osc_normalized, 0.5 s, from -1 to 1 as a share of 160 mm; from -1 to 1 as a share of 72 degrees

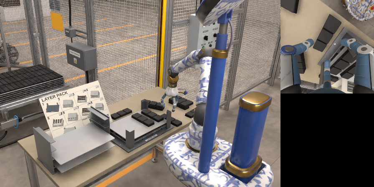R 488 -261 898, 0 1 -100, -1 100 1, 78, tips 0 -47 147, 41 23 147, -41 23 147. Base. Camera -571 1030 1773, 66 -62 -43, -68 -73 1

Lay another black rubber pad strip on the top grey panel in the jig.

[0.004, -0.002, -0.291, -0.002, -0.005, 0.002, -0.10, 0.000, 0.000, 0.000, 0.000, 0.000, 0.000, 0.000, 0.000, 0.000, 0.000, 0.000, 0.000]
